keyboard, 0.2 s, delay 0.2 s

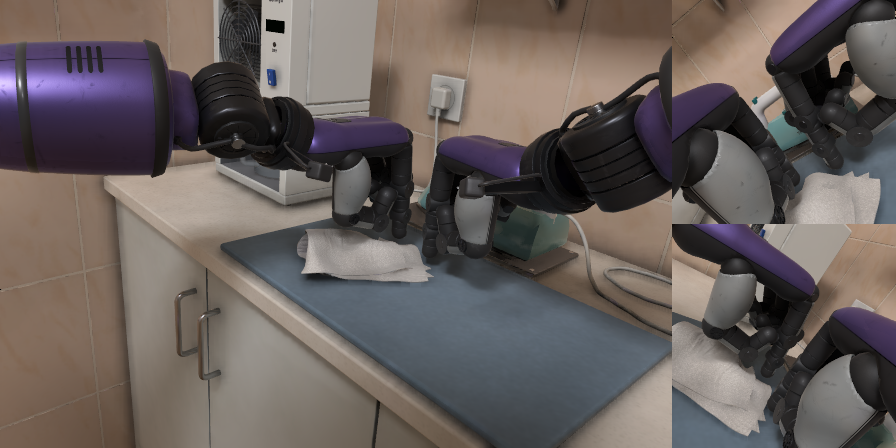R 165 318 748, -19 91 38, -19 -41 89, 0, tips 37 77 141, 31 79 216, 11 76 130, -17 70 116, -39 68 105. L 114 314 802, 39 88 27, -64 47 -61, 0, tips 37 -77 141, 30 -82 217, 10 -76 130, -18 -70 115, -39 -68 104. Camera 1204, 3 37 93, 100 -7 0

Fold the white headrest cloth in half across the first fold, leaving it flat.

R> d5 r1 w2 index 0 1 0 L> d2 f4 s3 index 0 -1 0
